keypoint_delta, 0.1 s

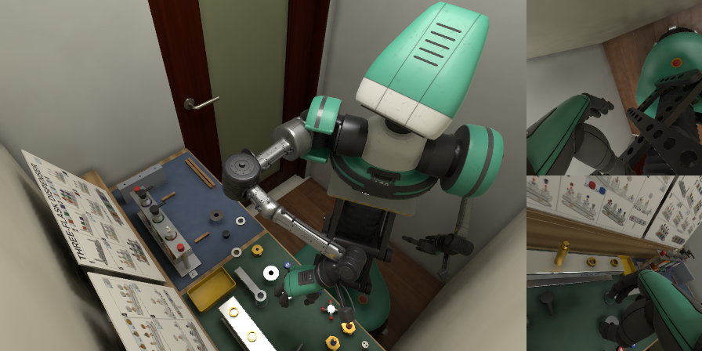R 84 853 309, 0 100 0, -100 0 4, 39, tips 15 20 124, 24 74 126, 6 73 125, -10 40 66, -22 40 59. L 561 1099 616, -59 54 60, -71 -70 -6, 96, tips 15 12 123, 21 -106 124, 4 -106 125, -13 -107 122, -28 -104 102. Base. Camera 1846, 0 76 66, 100 0 0

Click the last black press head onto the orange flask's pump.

R500502497505500500496500502t500499500i500500500m500500500l500500500 L500500500 B500500500
